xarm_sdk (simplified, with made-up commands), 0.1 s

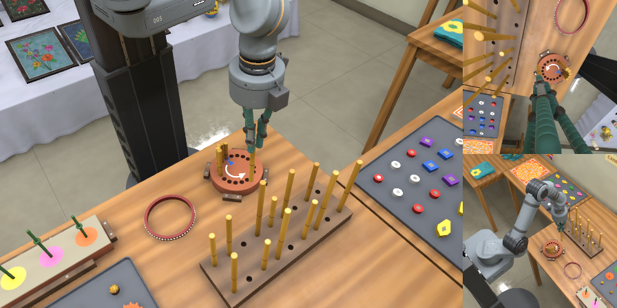R 531 -54 204, 2 0 -100, -58 -82 -1, 11. Base. Camera 879 -428 752, -49 44 -75, 67 74 -1
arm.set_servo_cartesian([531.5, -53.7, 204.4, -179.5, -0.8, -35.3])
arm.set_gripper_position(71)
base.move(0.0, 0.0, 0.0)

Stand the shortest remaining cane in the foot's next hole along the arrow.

arm.set_servo_cartesian([487.6, -70.8, 186.7, -179.8, -0.4, -35.3])
arm.set_gripper_position(47)
base.move(0.0, 0.1, 0.0)
